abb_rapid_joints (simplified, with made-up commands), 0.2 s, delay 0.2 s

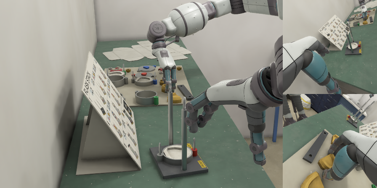R joints 105 79 -94 99 125 -71 -90, 569 -441 33, 1 2 -100, -15 99 2, 58, tips 21 18 153, 30 97 155, 6 95 155. L joints 81 99 -52 107 134 -60 -46, 551 501 262, 3 -23 -97, -66 73 -19, 119, tips 22 14 152, 30 -130 154, 6 -130 154. Torso joints 450. Base. Camera 734 1163 620, -3 -93 -36, -100 4 -4
T_ROB_R: MoveAbsJ [104.9,78.8,-93.9,98.9,124.8,-71.1,-89.9], v10, fine, tool0;
T_ROB_R: g_MoveTo 57.6;
T_ROB_R: Set_thumb [21.5,17.7,153.3];
T_ROB_R: Set_index [29.9,96.6,154.8];
T_ROB_R: Set_middle [6.0,94.9,154.6];
T_ROB_L: MoveAbsJ [81.2,98.9,-52.1,106.7,134.4,-60.3,-46.5], v10, fine, tool0;
T_ROB_L: g_MoveTo 119.0;
T_ROB_L: Set_thumb [21.5,13.6,151.9];
T_ROB_L: Set_index [29.9,-129.6,153.6];
T_ROB_L: Set_middle [5.8,-130.1,154.5];
Set_torso [450.2];
Set_base [0.0,0.0,0.0];

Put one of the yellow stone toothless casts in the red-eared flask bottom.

T_ROB_R: MoveAbsJ [105.1,78.9,-93.6,99.1,124.8,-71.4,-89.6], v10, fine, tool0;
T_ROB_R: g_MoveTo 39.8;
T_ROB_R: Set_thumb [22.3,36.6,151.3];
T_ROB_R: Set_index [29.5,84.4,153.8];
T_ROB_R: Set_middle [5.9,89.3,153.5];
Set_base [-0.1,-0.1,0.0];
